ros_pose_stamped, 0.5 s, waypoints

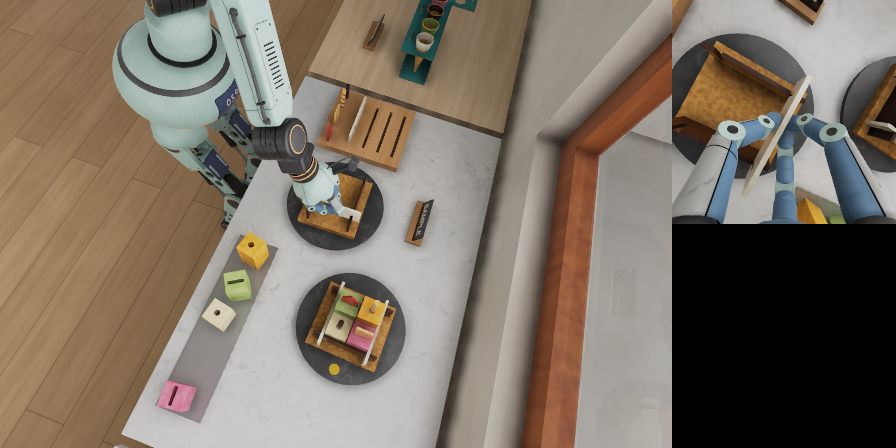R 470 -278 922, 44 9 -89, 5 -100 -7, 3, tips 0 -11 147, 6 5 146, -6 6 145. Base. Camera 556 -676 1734, -8 40 -91, 94 34 7
pose: {position: {x: 0.4703, y: -0.2784, z: 0.9219}, orientation: {x: -0.973, y: -0.014, z: -0.226, w: 0.041}}
gripper: {position: 0.0026}
thumb: {thumb_x: 0.0000, thumb_y: -0.0114, thumb_z: 0.1474}
index: {index_x: 0.0061, index_y: 0.0054, index_z: 0.1458}
middle: {middle_x: -0.0061, middle_y: 0.0055, middle_z: 0.1455}
base: {forward: 0.0000, left: 0.0000, turn_left: 0.000}

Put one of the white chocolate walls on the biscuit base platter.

pose: {position: {x: 0.4704, y: -0.2787, z: 0.9058}, orientation: {x: -0.973, y: -0.015, z: -0.226, w: 0.041}}
gripper: {position: 0.0000}
thumb: {thumb_x: 0.0000, thumb_y: 0.0009, thumb_z: 0.1414}
index: {index_x: -0.0037, index_y: -0.0028, index_z: 0.1389}
middle: {middle_x: 0.0034, middle_y: -0.0017, middle_z: 0.1387}
base: {forward: 0.0003, left: 0.0005, turn_left: 0.000}
